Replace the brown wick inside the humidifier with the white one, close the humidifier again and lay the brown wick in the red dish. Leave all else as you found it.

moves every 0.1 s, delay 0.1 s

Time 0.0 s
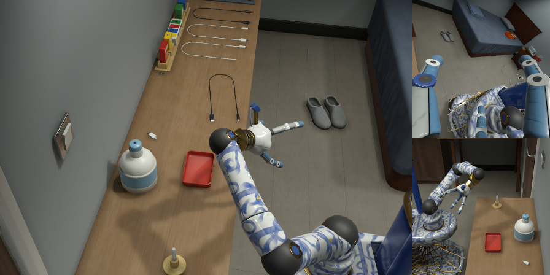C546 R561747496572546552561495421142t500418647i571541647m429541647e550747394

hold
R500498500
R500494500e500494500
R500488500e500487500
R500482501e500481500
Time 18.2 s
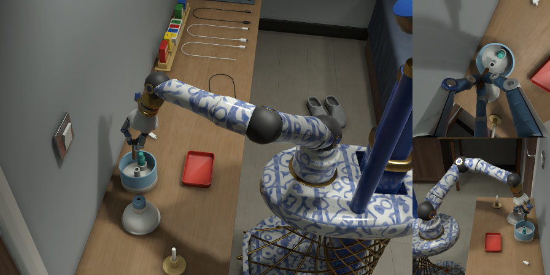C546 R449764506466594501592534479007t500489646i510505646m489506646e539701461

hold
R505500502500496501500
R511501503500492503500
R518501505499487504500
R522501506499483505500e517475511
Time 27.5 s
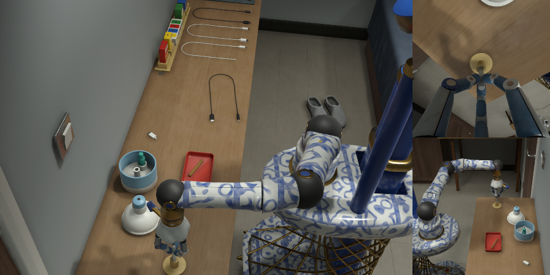C546 R483786426500600500597500524006t500489646i509506646m490506646e565722429

R500463500
R500472500m513493492
R500483501
R500492500
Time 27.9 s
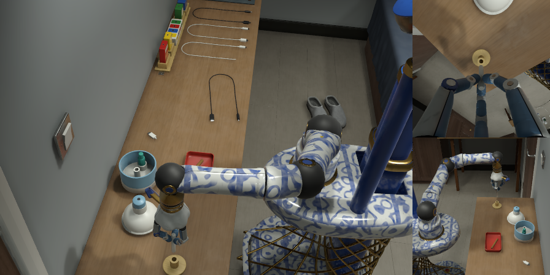C546 R483772426500600500597500524006t500489646i509506646m490506646e564716432

hold
hold
hold
R497499507500501500500
R493498515500503500500
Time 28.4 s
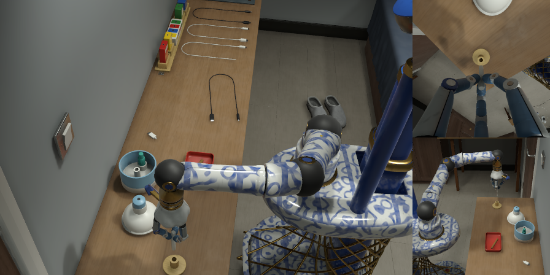C546 R482771427500600500597500524006t500489646i509506646m490506646e564716432

R488496528500505500500
R483495539500506500500
R480494547500507500500
R478494549500508500500
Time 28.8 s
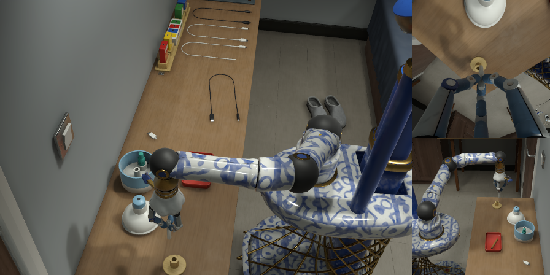C546 R476769442500600500599500516006t500489646i509506646m490506646e557714436

R478494549500508500500
R479495549500508500500
R479495549500508500500
R479494548501508500500
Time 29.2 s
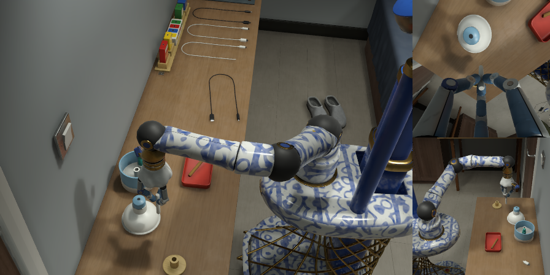C546 R467767463500600499600500504006t500489646i509506646m490506646e546713444

R478494549501508500500
R478494549500508501500
R478494549500508501500
R479494548500508501500
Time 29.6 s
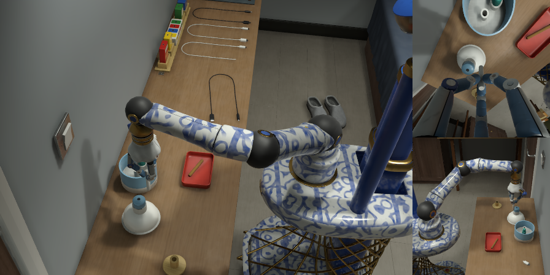C546 R458764483500600500600500492006t500489646i509506646m490506646e534713456

R479495549500508500500
R480496548500508500500
R483504540500507501500
R487512528500505501500
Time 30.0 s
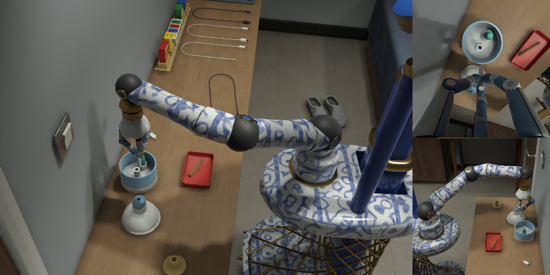C546 R450764503501600500598499481006t500489646i509506646m490506646e524716472

R493516514
R498516505
R500510500
hold
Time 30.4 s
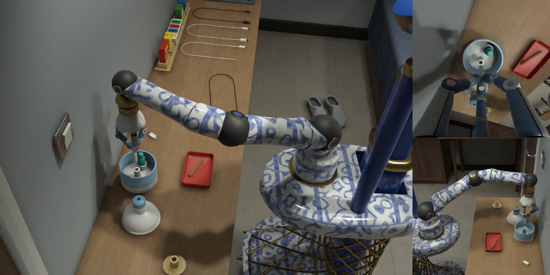C546 R448770506500600500598500479006t500489646i509506646m490506646e522718473

hold
hold
R500506500
R500514500
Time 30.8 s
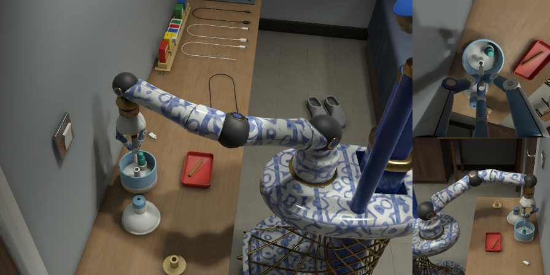C546 R448770506500600500598500479006t500489646i509506646m490506646e522719473

R500517499
R500516499500500499500
R500513500t500509495i488491492
R500513500
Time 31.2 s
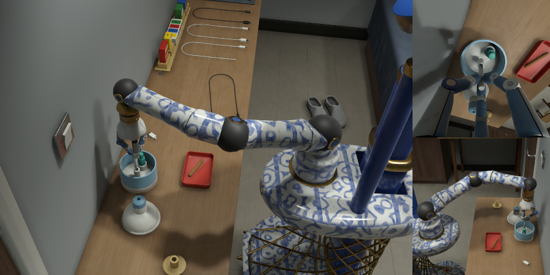C546 R448777506501600500598499479006t500489646i509506646m490506646e521722472

R500516500
R500520500
R500520500
R501516500t500508496i490494494m510495495
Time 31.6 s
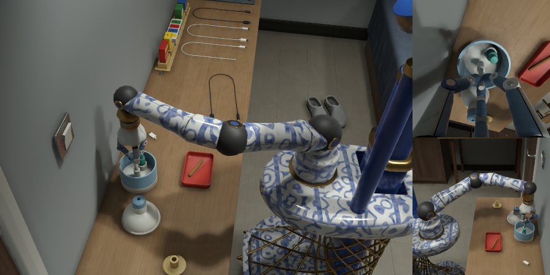C546 R448784506501600500598499479007t500489646i510505646m490506646e521725470

R500510500t500503499i497498498m503498498
R500504500t500499500i501500500m499500500
Rt500499500i501500500m499501500
Rt500498500i501501500m499501500
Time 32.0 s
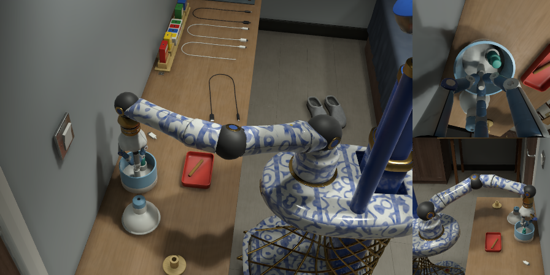C546 R448788506501600500598499479010t500487646i511506647m488507646e521726470

Rt500498500i502501500m498501500
Rt500494500i506503500m495503500
Rt500493500i506504500m494503500
hold
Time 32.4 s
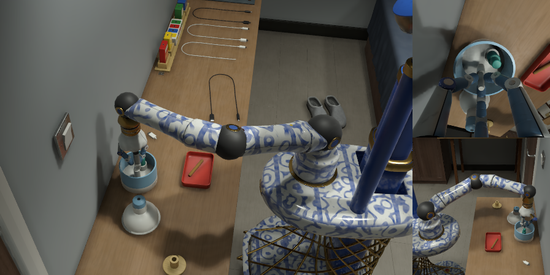C546 R448788506501600500598499479018t500483646i515508646m485508646e521726470

hold
R500493500t500498500i502502500m498501500
R500484500t500493500i507504500m494504500
R500472499
